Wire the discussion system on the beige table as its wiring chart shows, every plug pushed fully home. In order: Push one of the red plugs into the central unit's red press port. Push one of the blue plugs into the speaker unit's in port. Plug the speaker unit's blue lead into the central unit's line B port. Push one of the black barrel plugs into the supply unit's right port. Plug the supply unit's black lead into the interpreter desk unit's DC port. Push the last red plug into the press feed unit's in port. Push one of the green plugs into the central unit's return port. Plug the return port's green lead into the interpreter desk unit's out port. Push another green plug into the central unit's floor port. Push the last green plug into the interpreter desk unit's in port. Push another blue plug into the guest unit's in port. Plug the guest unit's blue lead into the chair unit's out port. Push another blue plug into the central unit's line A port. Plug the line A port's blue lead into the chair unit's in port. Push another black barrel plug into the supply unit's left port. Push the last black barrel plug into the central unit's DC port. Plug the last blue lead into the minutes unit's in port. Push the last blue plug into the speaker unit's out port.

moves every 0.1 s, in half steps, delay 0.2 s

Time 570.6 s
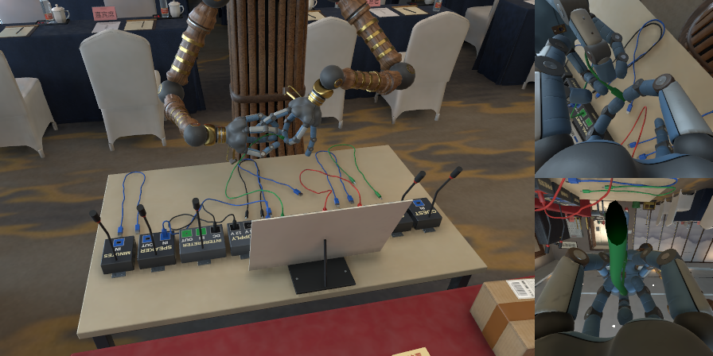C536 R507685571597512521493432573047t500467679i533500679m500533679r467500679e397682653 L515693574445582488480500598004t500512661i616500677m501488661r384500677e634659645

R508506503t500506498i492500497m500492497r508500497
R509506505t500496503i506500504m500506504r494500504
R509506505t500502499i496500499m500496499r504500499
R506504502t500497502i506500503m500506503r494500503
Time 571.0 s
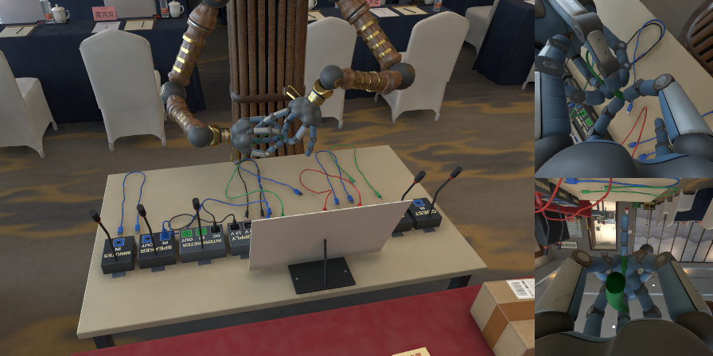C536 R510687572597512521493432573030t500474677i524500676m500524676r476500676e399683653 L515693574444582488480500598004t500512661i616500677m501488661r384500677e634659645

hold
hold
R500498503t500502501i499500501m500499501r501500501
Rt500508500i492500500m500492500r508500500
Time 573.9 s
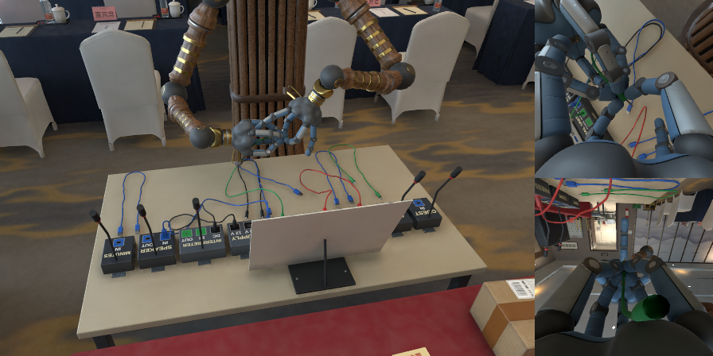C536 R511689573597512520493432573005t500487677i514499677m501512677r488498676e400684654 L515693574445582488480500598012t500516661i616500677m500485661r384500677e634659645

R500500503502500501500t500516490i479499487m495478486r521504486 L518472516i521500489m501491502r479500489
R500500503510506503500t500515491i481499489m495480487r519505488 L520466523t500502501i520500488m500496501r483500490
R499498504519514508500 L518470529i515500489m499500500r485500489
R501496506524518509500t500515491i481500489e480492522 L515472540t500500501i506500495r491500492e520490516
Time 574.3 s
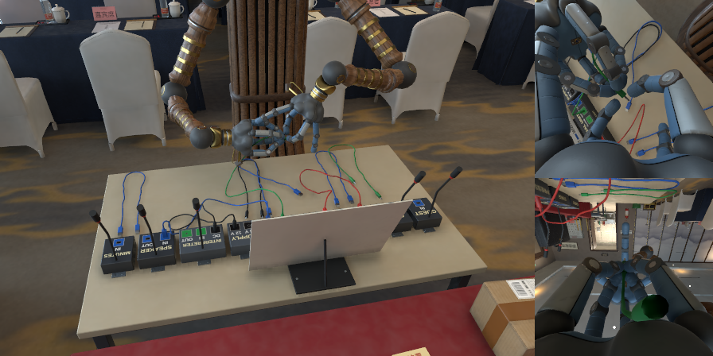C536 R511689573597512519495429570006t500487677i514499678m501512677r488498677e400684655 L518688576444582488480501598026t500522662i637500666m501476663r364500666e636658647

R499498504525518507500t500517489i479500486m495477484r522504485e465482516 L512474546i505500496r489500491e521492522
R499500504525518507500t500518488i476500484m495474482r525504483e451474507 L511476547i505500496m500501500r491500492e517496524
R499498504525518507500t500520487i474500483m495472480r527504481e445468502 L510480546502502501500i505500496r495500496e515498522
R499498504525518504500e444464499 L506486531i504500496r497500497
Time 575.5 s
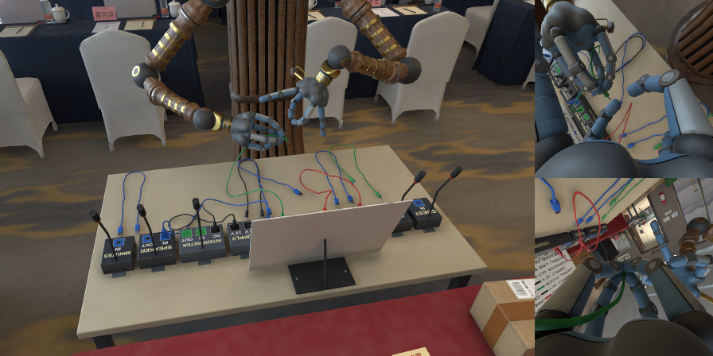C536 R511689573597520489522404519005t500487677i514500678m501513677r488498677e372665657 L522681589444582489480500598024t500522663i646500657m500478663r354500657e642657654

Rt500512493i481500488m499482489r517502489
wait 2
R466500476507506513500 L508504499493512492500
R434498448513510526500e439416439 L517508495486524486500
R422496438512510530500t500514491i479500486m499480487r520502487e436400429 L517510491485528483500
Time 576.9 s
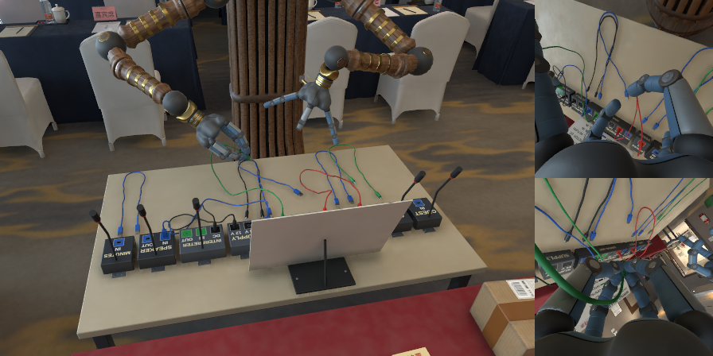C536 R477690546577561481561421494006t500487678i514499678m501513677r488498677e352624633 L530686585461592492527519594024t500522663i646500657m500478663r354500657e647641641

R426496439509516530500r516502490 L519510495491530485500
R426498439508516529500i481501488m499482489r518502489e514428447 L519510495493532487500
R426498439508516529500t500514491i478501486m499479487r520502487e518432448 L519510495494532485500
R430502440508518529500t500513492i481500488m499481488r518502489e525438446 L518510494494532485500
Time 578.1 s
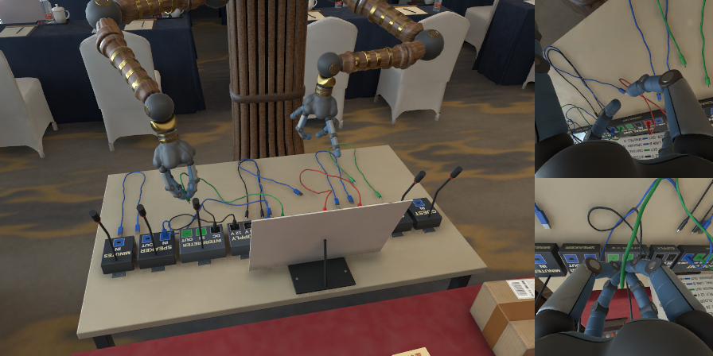C536 R436700501516596479584475452006t500487678i514500678m501512677r488498677e370587594 L543694579489599498588510546024t500522663i646500657m500478663r354500657e645619624

R504536470 L517508495501530488500
R501524486 L508504499501518493500
Rt500515491i477501485m499479486r520502487
R502498504t500513492i480501487m499481488r518502488
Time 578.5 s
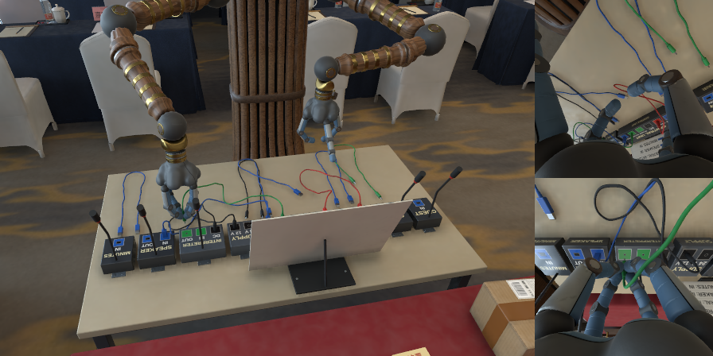C536 R435710489502598480583487445006t500487678i514500678m501512677r488498677e384592582 L547696578499600500598501520024t500522663i646500657m500478663r354500657e643613618

Rt500512493i482500489m499483490r516502490
L503500502500500500500
L502500501
hold
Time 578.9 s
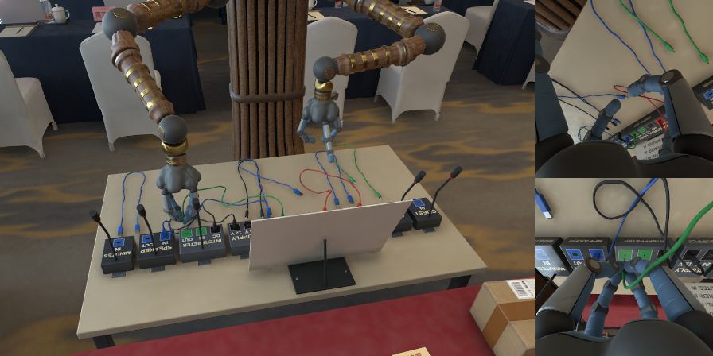C536 R435710489502598479583487446006t500487678i514500678m501513677r488498677e384592582 L547696578500600500598500520024t500522663i646500657m500478663r354500657e643613618

R503502500
R504510495
R505516494
R505520494
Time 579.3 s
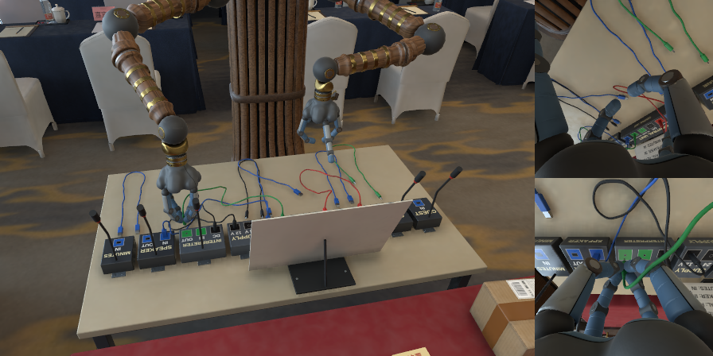C536 R435711488502598479583487446006t500487678i514500678m501513677r488498677e385593582 L547697578500600500598500520024t500522663i646500657m500478663r354500657e642613618

R504518495
R503512500
R502510504
R502510504
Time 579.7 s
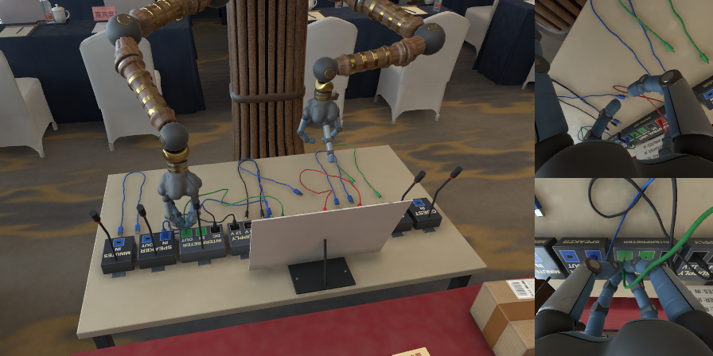C536 R436716486502598479583487446006t500487678i514500678m501513677r488498677e387597581 L547697578500600500598500520024t500522663i646500657m500478663r354500657e642613618

R502508501
Rt500513492i480500487m499480488r519502488
Rt500515491i477500485m499478486r521502486
Rt500517489i475500483m499476483r524502484
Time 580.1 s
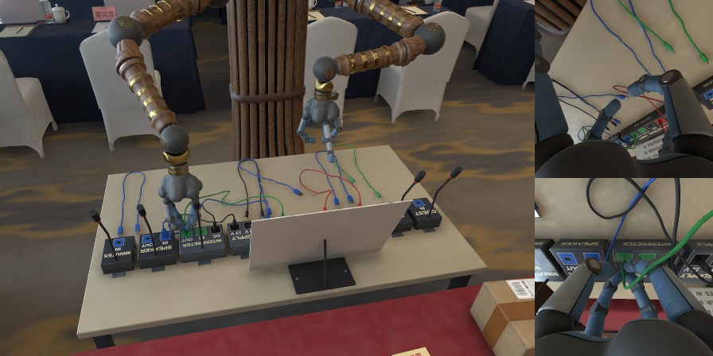C536 R436717487502598479583487446006t500487678i514500678m501513677r488498677e387598581 L547696578500600500598500520024t500522663i646500657m500478663r354500657e642613618

hold
hold
Rm499475484
R500504503t500524483i465500473m499466474r533502474
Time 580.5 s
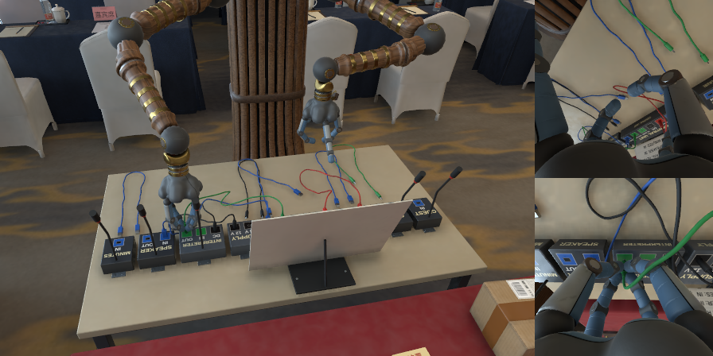C536 R436718487502598479583487446005t500487678i514500678m501513677r488498677e387598581 L547697578500600500598500520024t500522663i646500657m500478663r354500657e642613618

R500512503t500526481i463500470m499464471r535502471e512508494
R502518501i463500470r536502471
R502524501m499463471
R500524503
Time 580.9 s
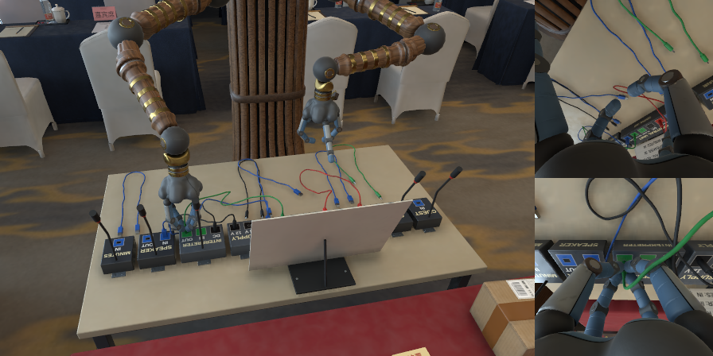C536 R436718487502598479583486446005t500488677i513500677m501512677r488498676e388598580 L547696578500600500598500520024t500522663i646500657m500478663r354500657e642612618

hold
R500516503
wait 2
R502510501 L540506491
R502504501t500525482i463500471m499464471r535502472 L582516480
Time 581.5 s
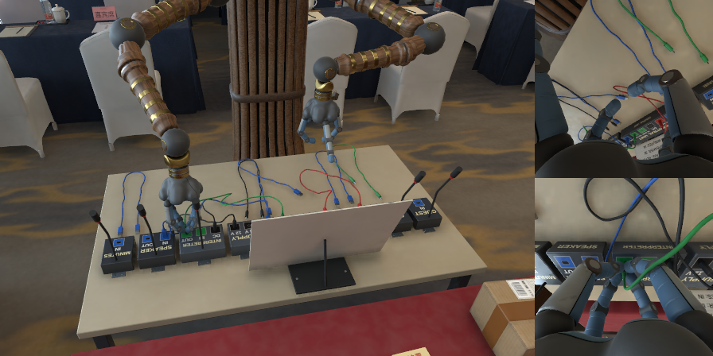C536 R436720487502598479583486446005t500488677i513500677m501513677r489498676e388599580 L547697578500600500598500520024t500522663i646500657m500478663r354500657e642613618

Rt500517488i473500480m499473480r526502481 L597518477500498500500
R502502501t500504497i490500494m499491494r508502495 L596518479e544488545
R500488503t500489501i509500501m499510501r489502502 L590520479
R500472503500502500500t500483502i516500502m499517502r482502503 L585524480498498499500
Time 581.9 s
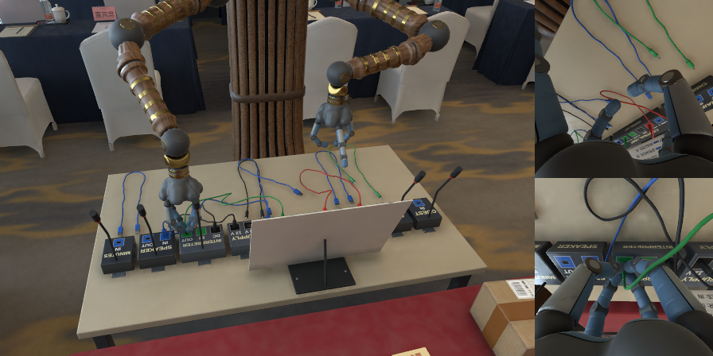C536 R436720487502598479583487446005t500488677i513500677m501512677r488498676e388599580 L561700574500600500598500520024t500522663i646500657m500478663r354500657e650612626

R502466501500514500500t500482502i518500502m499519502r481503502e505482494 L570536486
R502476504501528498500t500492501i511500501m500510502r490501501e514484488 L552552492
R502486504501536498500t500499500i503500500m500503501r497500500 L531570496500498500500
R500490500500538500500t500502500i499500500m500499500r501500500 L517576498
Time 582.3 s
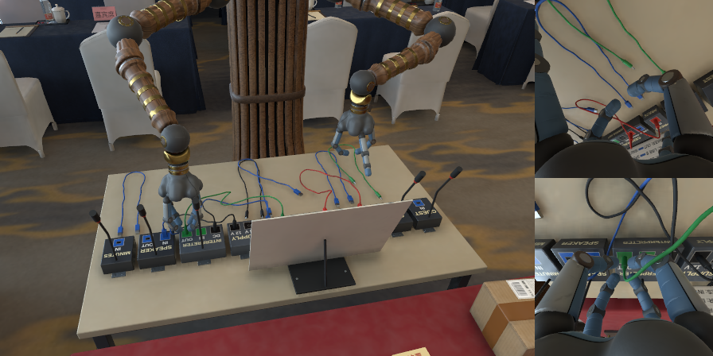C536 R436715487501598479578487439040t500470679i529500679m500529678r471500679e387595580 L581708569500600500598500521024t500522663i646500657m500478663r354500657e658614636

R502496501502536501500 L506550499498500499500
R502494501502536501500m500499500r501500500
R502490504499536502500e520496488
R504484508497534500500e517490488 L499498504
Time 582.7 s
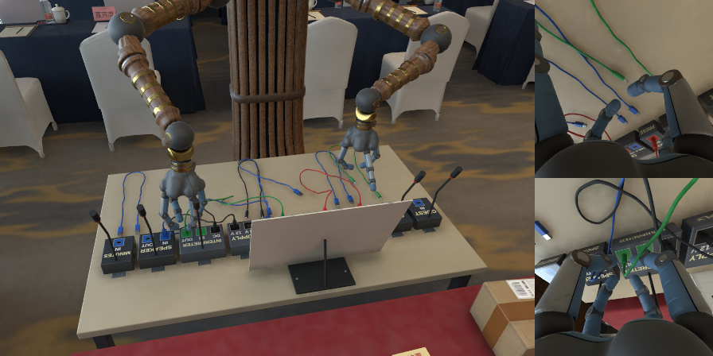C536 R436713486495598481558487420039t500471679i529500679m500530679r471500679e390594578 L584720568500600500598500521024t500522663i646500657m500478663r354500657e656619638

R508470516500526500500e511480493
R511456524500518500500
R516440535
R520432546500500500500
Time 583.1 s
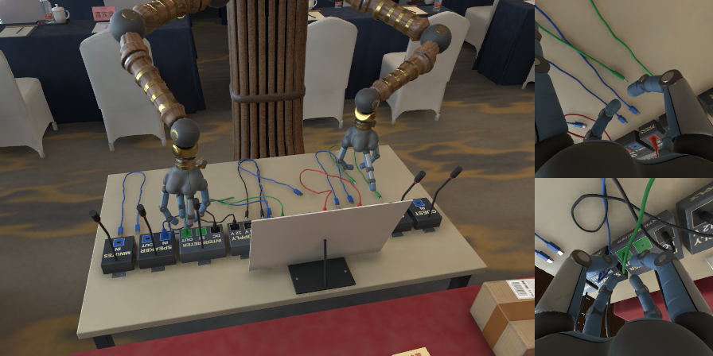C536 R437710488491598482540487409038t500471679i529500679m500529679r471500679e391590577 L584720568500600500598500521024t500522663i646500657m500478663r354500657e656619638

R516444551504486495500e475460519
R513466558507472491500e466478524 Le499504494
R511476560507466488500e457494532
R511478557506464487500e460494532
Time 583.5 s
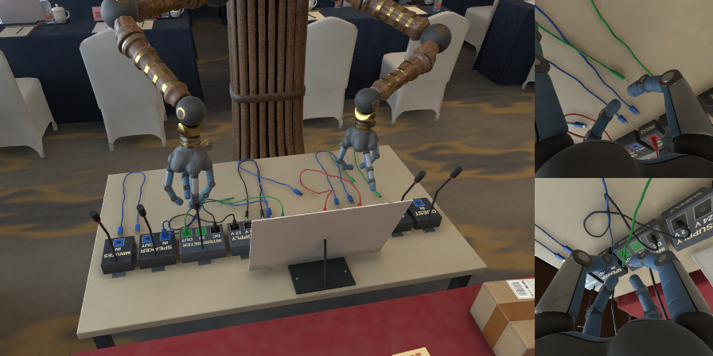C536 R440697499493598482542486410038t500471679i529500679m500529679r471500679e382579583 L584720569500600500598500522024t500522663i646500657m500478663r354500657e656620638

R511482560507464485500
R513478558506466487500
R515480555504466485500
R520484552502464484500
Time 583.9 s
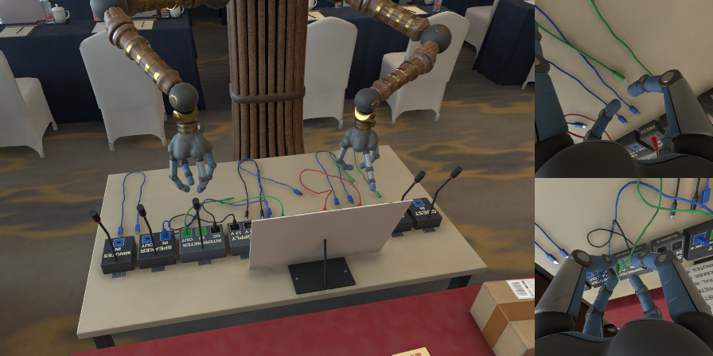C536 R443692512507599486563485424038t500471679i529500679m500529679r471500679e372577592 L584720568500600500598500521024t500522663i646500657m500478663r354500657e656619637

R525488545501464486500e478514521
R532492540500466484500
R537494534500466484500
R537494534497468485500
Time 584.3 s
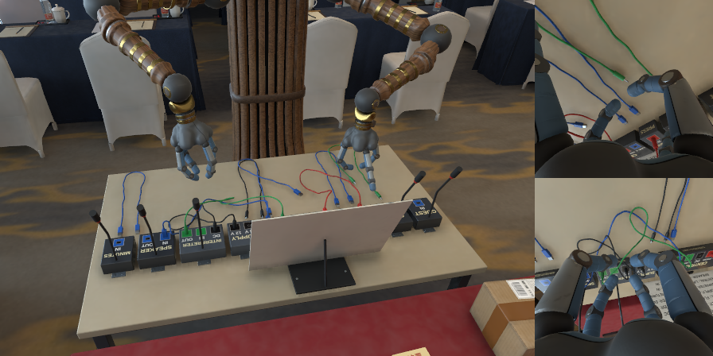C536 R449689522521597490579478443038t500471679i529500679m500529679r471500679e366580598 L584720568500600500598500521024t500522663i646500657m500478663r354500657e656619637

R538494535495468483500
R537494537495468483500e490536513
R536494536495468483500e490532513
R537494534492468484500
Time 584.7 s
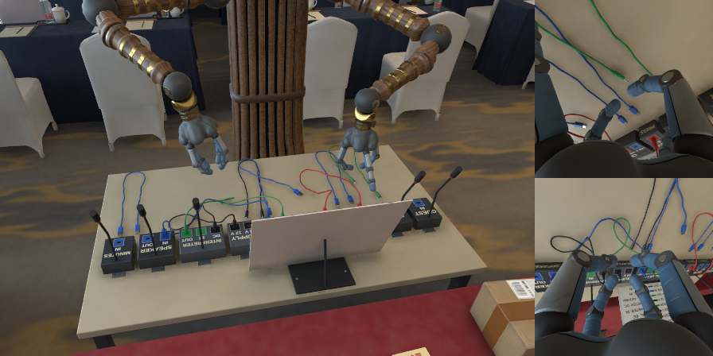C536 R458688530534594495587466465038t500471679i529500679m500529679r471500679e362587602 L584720568500600500598500521024t500522663i646500657m500478663r354500657e656619637

R538494535491468483500
R538492535491470483500
R538494535491470483500
R537494534489470481500e495546516
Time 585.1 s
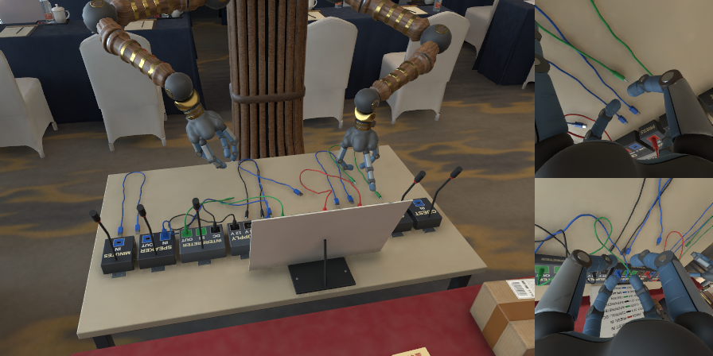C536 R466687537546589499588454490038t500471679i529500679m500529679r471500679e359595606 L584720568500600500598500521024t500522663i646500657m500478663r354500657e656619637

R537494534488470480500e498546516
R538496535488472480500
R538496535488472480500
R538494535485472480500
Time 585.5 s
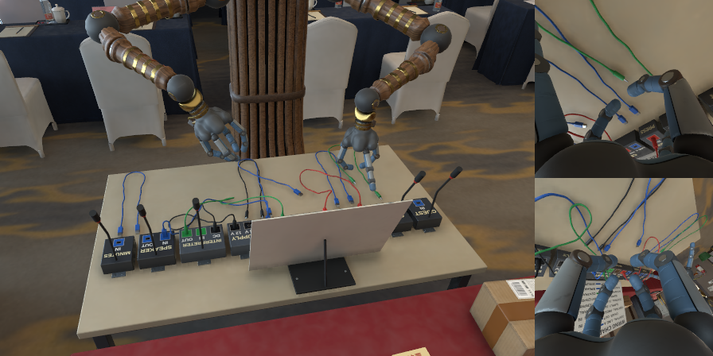C536 R475685545558581503580442514038t500471679i529500679m500529679r471500679e358605611 L584720568500600500598500521024t500522663i646500657m500478663r354500657e656619637

R537494534485474480500
R537494534485474480500e505550517
R538494535483476479500
R538496535483476479500
